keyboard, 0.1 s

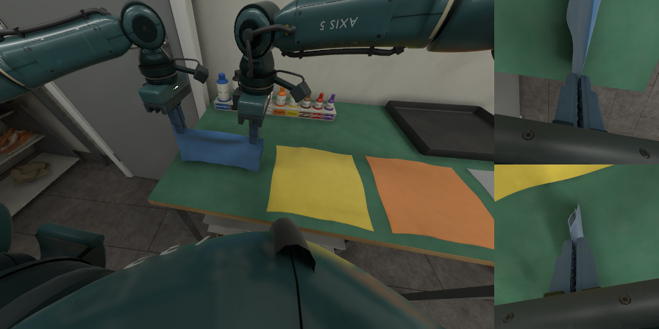R 18 262 318, 0 100 0, -24 0 -97, 2. L -175 263 361, 1 100 -2, -24 -1 -97, 2. Base. Head 12 49. Camera 390, 0 75 66, 100 0 0

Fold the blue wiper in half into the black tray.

R> d4 r10 x2 L> d4 r11 s1 x1
